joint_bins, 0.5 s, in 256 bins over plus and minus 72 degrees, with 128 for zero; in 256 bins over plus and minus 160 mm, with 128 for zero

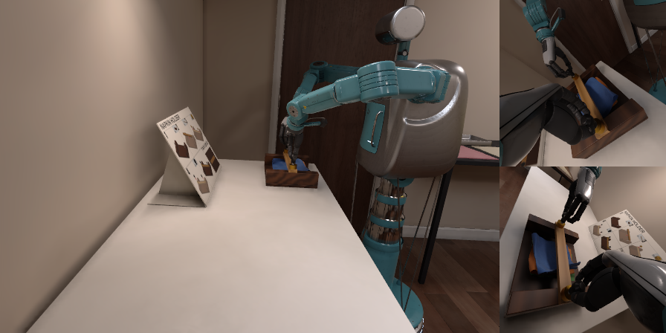R joints 105 46 -119 118 62 -35 37, 447 -118 123, 0 -1 -100, 65 76 -1, 19, tips 14 30 124, 23 64 124, 6 64 124. L joints 100 44 -112 102 115 -40 -44, 447 120 124, 0 1 -100, -7 100 1, 18, tips 16 -30 124, 23 -64 125, 5 -63 124. Torso joints 346. Base. Camera 602 1277 436, 1 -95 -30, -100 -2 4

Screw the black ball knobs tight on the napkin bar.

108 110 150 137 97 48 232 10 128 128 128 128 128 128 128 128 128 116 101 145 84 148 61 36 9 128 128 128 128 128 128 128 128 128 128 128 128 128
